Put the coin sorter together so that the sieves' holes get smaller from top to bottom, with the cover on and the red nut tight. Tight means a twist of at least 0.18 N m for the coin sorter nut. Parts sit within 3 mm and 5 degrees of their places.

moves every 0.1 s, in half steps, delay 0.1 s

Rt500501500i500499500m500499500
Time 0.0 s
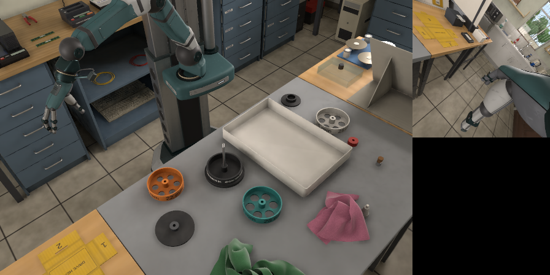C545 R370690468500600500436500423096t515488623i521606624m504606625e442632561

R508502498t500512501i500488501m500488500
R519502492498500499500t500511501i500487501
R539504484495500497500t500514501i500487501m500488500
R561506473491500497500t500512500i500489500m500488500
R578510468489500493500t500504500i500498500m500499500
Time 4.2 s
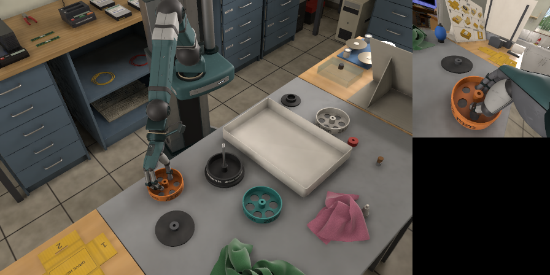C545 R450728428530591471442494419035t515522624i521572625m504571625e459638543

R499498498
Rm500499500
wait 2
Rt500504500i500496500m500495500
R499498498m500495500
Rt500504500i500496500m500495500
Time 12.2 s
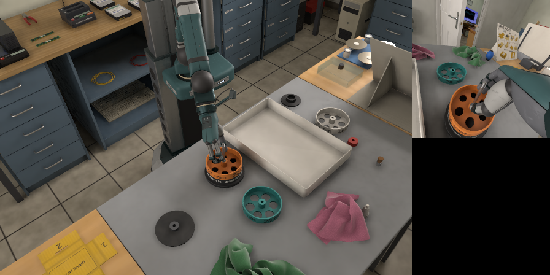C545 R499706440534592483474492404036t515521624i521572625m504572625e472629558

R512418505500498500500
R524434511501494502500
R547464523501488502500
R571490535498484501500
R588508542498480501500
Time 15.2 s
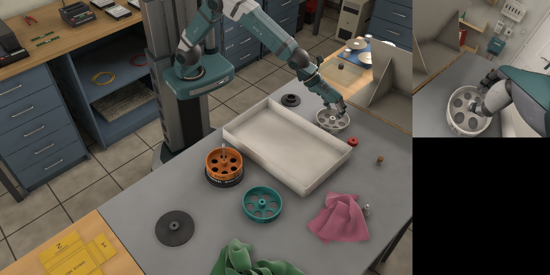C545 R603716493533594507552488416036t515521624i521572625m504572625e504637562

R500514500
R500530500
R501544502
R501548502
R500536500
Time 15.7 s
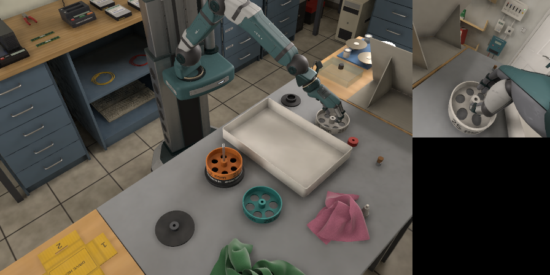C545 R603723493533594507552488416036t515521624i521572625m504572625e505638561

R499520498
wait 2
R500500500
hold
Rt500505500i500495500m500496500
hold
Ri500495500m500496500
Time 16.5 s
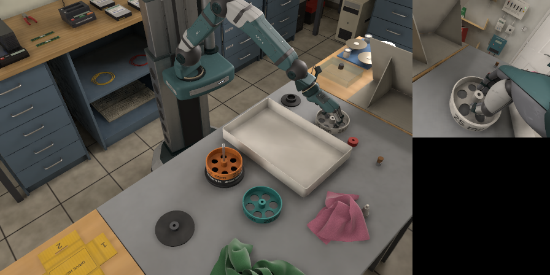C545 R603727493533594507552488416034t515522624i521571625m504571625e507640559

Rt500504500i500495500m500496500
Ri500495500m500496500
Rt500503500i500495500m500496500
Rt500504500i500495500m500496500
Ri500495500m500496500
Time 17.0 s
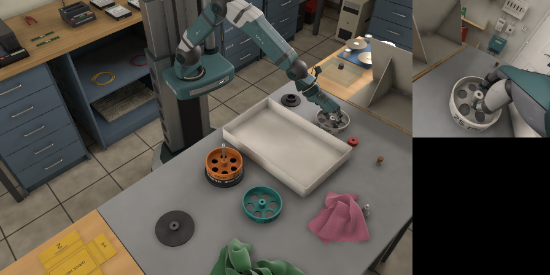C545 R603727493533594507552488416021t515528624i521563625m504565625e507640559

Rt500499500i500499499m500496500
Ri500500499m500496500
Rm500496500
Rm500495500
Rt500504500i500499500m501500500
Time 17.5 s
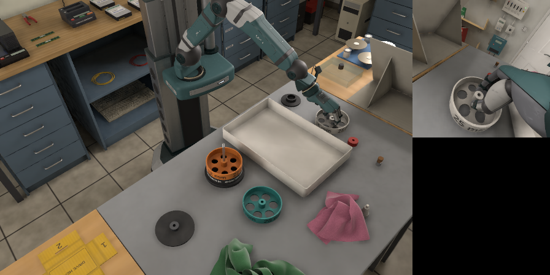C545 R603727493533594507552488416018t515527624i521561625m504559625e507640559

Rt501510498i500496499m500500499
R500498500t501512498i500495499m500499499
R500488500t500508498i500496499
R498470501t500507498i500495498m500497498
R495444497i499494498m501496498
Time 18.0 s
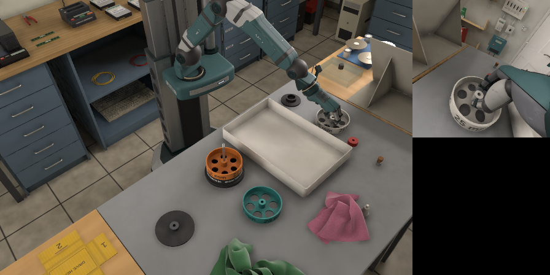C545 R603726493533594507552488416015t515530624i521561625m504560626e507639560

R489424493500502500500t501509498i499493498m501495498
R479410487500504500500t501511497
R472406483500506500500t501512497i500493498
R461410476500508500500t501514496i500492497m500495498
R450416467500510500500
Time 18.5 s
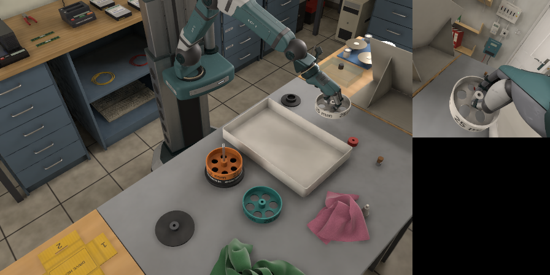C545 R598703490534594506549487414014t515530624i521560625m504559625e499634564

R437432458500512500500
R429448452500514500500i499493498
R421468446500516500500
R414484442500518500500
R411494441500518500500
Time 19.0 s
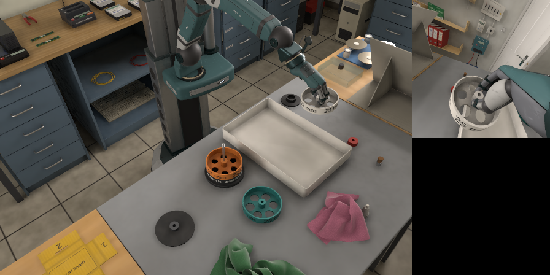C545 R579689478534594501537487408014t515530624i521560625m504558625e490629566

R411498441501518502500
R411500441501518502500
R409502442500520500500
R409502442500520500500
R409500440498518501500
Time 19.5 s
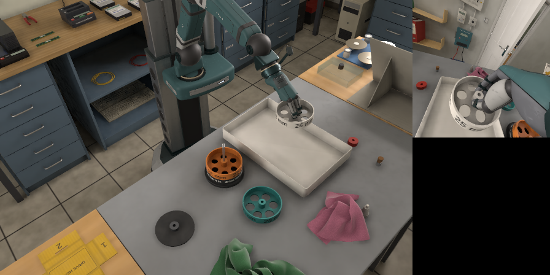C545 R556689462534594495520488403014t515530624i521560625m504558625e483628566

R409500440498518501500
R409502442501518502500
R412502443501518502500
R417502446500518500500
R430500456500514500500
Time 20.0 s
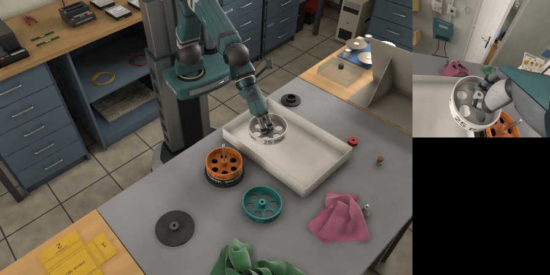C545 R533689446532594489503488401014t515530624i521560625m504558625e479629561

R448500468498510501500
R466500479498506501500
R480500489
hold
hold
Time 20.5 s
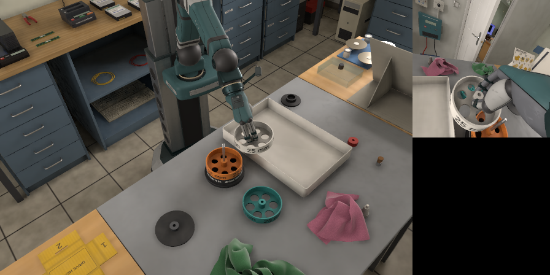C545 R523689440531594487496487401014t515530624i521560625m504558625e477630558

hold
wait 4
R487500500500502500500
R471500500501504502500
R448500499503506503500
R429502499503510503500
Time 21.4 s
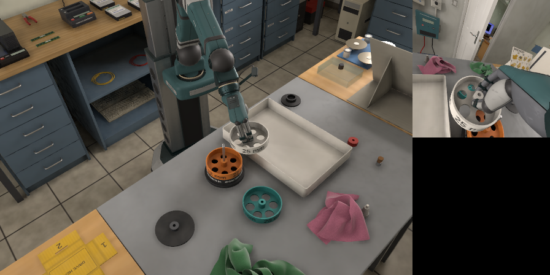C545 R518689440530594486494488401014t515530624i521560625m504558625e476629559

R423502500501510504500
R427502501502510506500
R446506500
R466508498502504501500
R483508499
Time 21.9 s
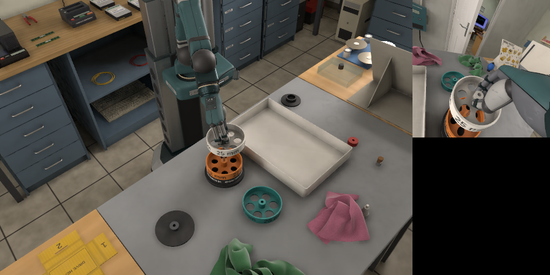C545 R501691439526596486487489401014t515530624i521560625m504558625e472628561

R492510500t502513496i499491497
R498510499500500500500
R500508500
hold
hold
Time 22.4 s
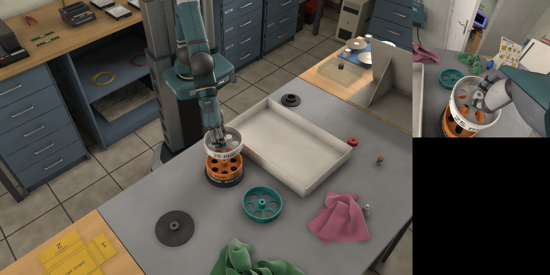C545 R500693439526596486486490402014t515530624i521560625m504558625e472628561

hold
R500514500
R500532500
R500550500
R500562500
R498562501
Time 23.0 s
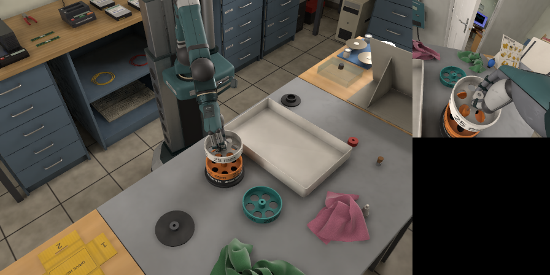C545 R500700439526596486486490402014t515530624i521560625m504558625e472629559

R498556501
R500538500
R500518500
R500506500
hold
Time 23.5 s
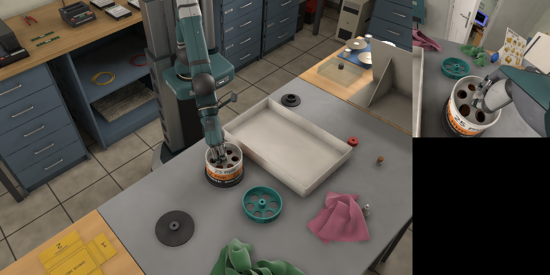C545 R500712439526596486486489402014t515530624i521560625m504558625e473631555

hold
Rt501506499i500496499m500498500
R500500500t500501500i500501500m500500501
Rt500498500i500502500m500502500
Rt500496500i500504500m500504500
Rt500491500i500510500m500510499
R500498500t500491500i500510500m500513500
R500486500t500496500i500507500m500509500
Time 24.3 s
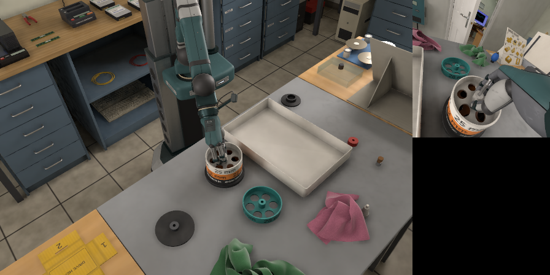C545 R500712439526596486486490402028t515524624i521567625m504565625e473631555

R500472500
R500448500
R500426500
R500416500
R503420495
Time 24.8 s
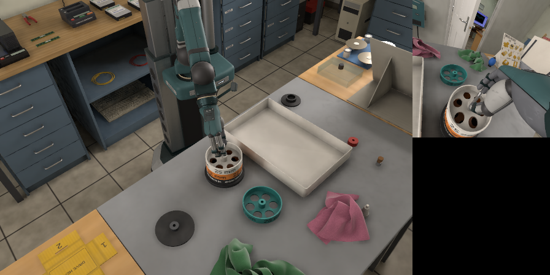C545 R500699439526596486486489402036t515521624i521572625m504572625e472629559

R512444484500498500500
R525474472498498499500
R541508454497496497500
R551532441497496497500
R558544435497496497500
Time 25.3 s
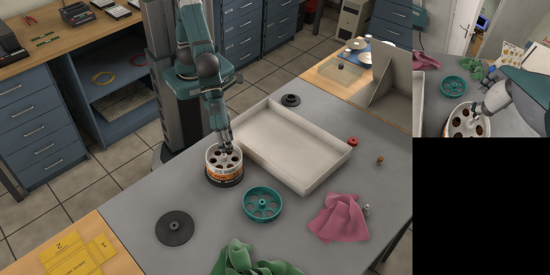C545 R506691432527595486488488401036t515522624i521572625m504572625e474631555

R554542438497496497500
R545534449497498497500
R533526463497498497500
R521516479
R511506488
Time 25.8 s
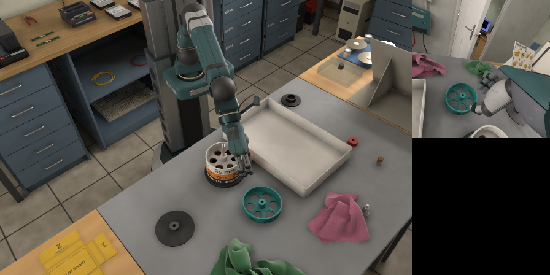C545 R518700418530594485491488401036t515522624i521572625m504572625e480641539

hold
hold
hold
B501500500
B510500500
R500502500 B524500500
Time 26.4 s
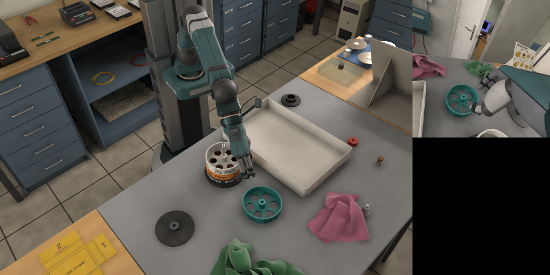C545 R519700417530594485491487401036t515522624i521572625m504572625e480642538

B535500500
B535500500
B524500500
hold
hold
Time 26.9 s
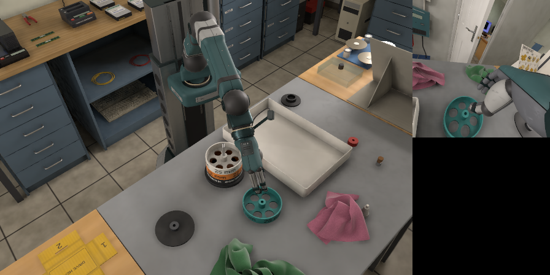C545 R527701403530594485491487401036t515522624i521572625m504572625e488642525

hold
hold
hold
hold
hold
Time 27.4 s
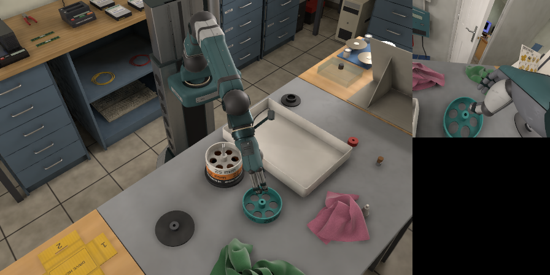C545 R526701404530594485491487401036t515522624i521572625m504572625e488642525

R500512500
R500528500
R500552500
R502570501
R502578501
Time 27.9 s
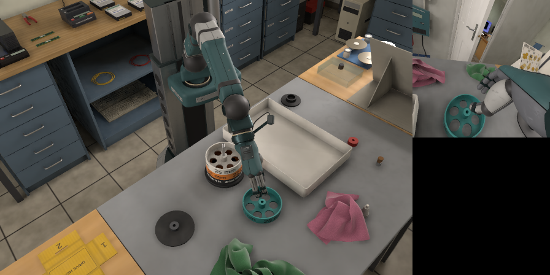C545 R526707404530594485491487401036t515522624i521572625m504572625e488643524

R501576502
R500562500
R500548500
R500532500
R500516500
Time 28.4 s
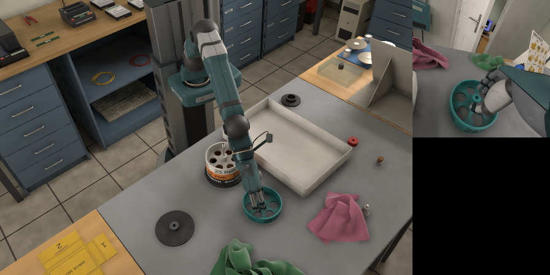C545 R527725404530594485491487401036t515522624i521572625m504572625e489647520

R500506500
hold
hold
Rt500505500i500496500m500495500
hold
Rt500505500i500496500m500495500
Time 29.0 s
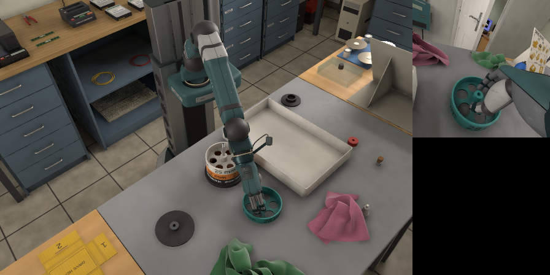C545 R527727404530594485491487401031t516524624i521570625m504570625e489648519

Rt499504500i500496500m500495500
Rt499504500i500496500m500495500
Rt499504500i500496500m500495500
Rt500501500i500495500m500495500
Rt500498500i500496500m500495500
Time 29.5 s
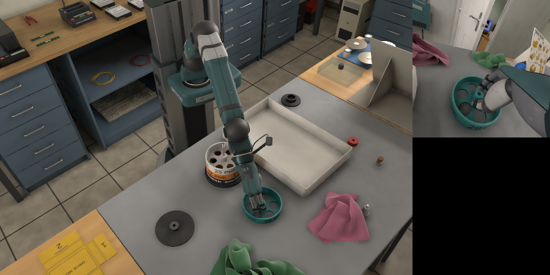C545 R527727404530594485491487401019t515530624i521564625m504562625e489648519

Ri501500500m500495500
Ri500501500m500494500
Rt500503500i500498500m500499500
Rt500509498i499495499m500499499
Rt501513497i500492498m500499498
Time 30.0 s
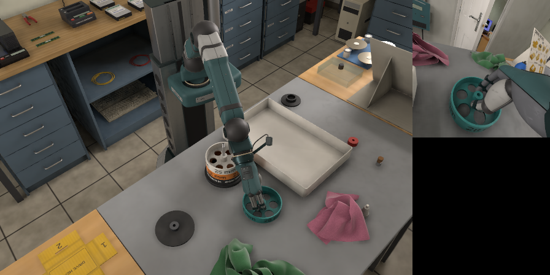C545 R527727404530594485491487401017t515528625i521562626m504557626e489648519

Rt501513497i500493498m501497498
R500492500t501512497i500492498m501495498
R500478500
R500452500i499491497m500495498
R499424502t501512497
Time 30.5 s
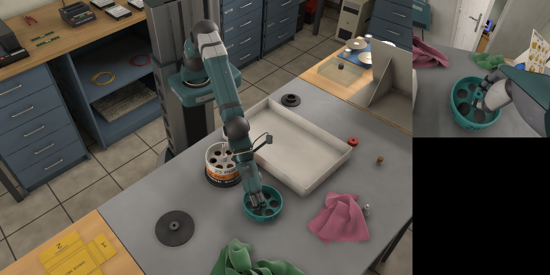C545 R527724404530594485491487401014t515530624i522561626m505558625e489647519

R497404505t501513496
R493396506
R489396514
R481400527500502500500
R468422545500504500500
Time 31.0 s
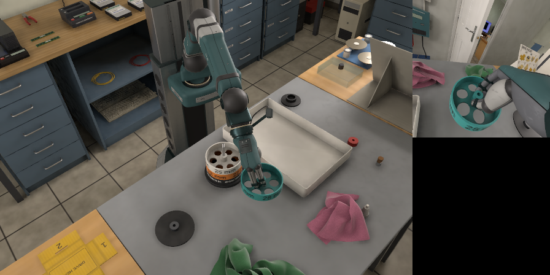C545 R525698406530594484490487401014t515530624i521560625m504557625e487641527

R453454566500506500500
R449480572500506500500
R456494561500504500500
R468502541502504501500
R482502522
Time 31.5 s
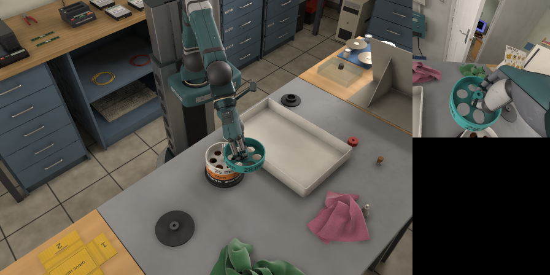C545 R513689423530594482486486402014t515530624i521560625m504557625e481630544

R492500509
R497500503
hold
hold
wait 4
R491502511500502500500
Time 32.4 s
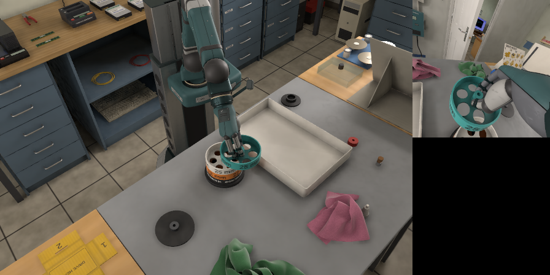C545 R512689425529594483485487402014t515530624i521560625m504557625e480628547

R479502527500504500500
R461500549502506499500
R450504561504508501500
R454506556502508501500
R466506540502506501500
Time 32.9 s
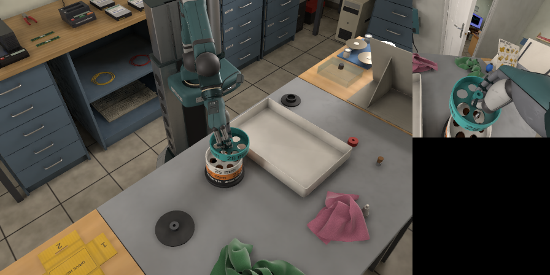C545 R503690436529594483480488403014t515530624i521560625m504557625e477625557

R481510520
R493512506
R498512501
R500510500
hold
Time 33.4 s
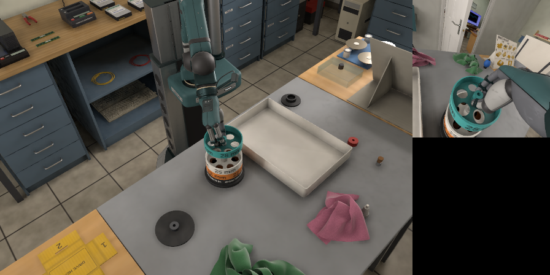C545 R499693440528595483479489403014t515530624i521560625m504557625e476624562

hold
hold
R500516500
R500534500
R499548498
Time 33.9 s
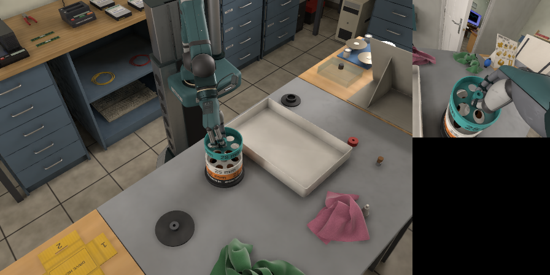C545 R499696440528595483479489403014t515530624i521560625m504557625e476624561

R500554500
R500540500
R500522500
hold
R500504500
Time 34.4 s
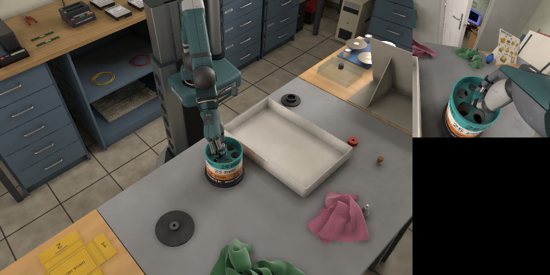C545 R499706439528594483479489403014t515530624i521560625m504557625e477625557

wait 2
R500502500t500507499i500496499m500498500
R500500500t500499500i500499500m500499500
Rt500498500i500502500m500502500
Rt500496500i500504500m500504500
Rt500491500i500511500m500513500
R500498500t500486500i500513500m500515500
R500488500t500486500m500513500
R500472500t500489499m500506500
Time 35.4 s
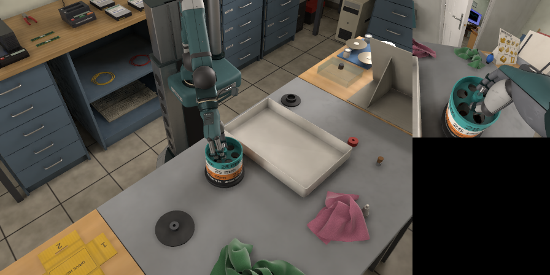C545 R499705439528595483479489403038t515519625i521572626m504571625e477625557

R500444500t500501500i500501500
R499424498t500505500
R491432490498500501500
R482448476495500504500
R468480455492498509500
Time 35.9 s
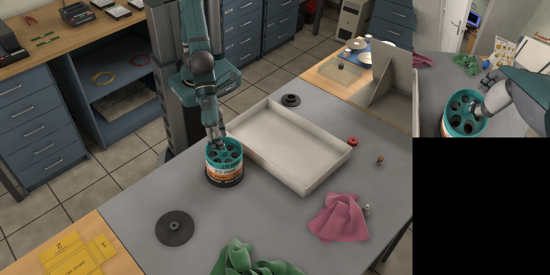C545 R498690438527595482478488403042t516518624i521575625m504575626e476624561

R452510439491498513500
R445526427490498516500
R441528422492498515500
R438528420499496517500
R438528418507496517500
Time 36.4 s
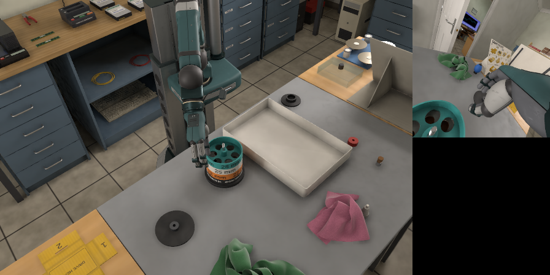C545 R484693419516596477483479404041t516518624i521575625m504575626e475628548

R437528417513496517500
R437530417519494515500
R441538422521494513500
R447548428520494511500
R454558439514496506500
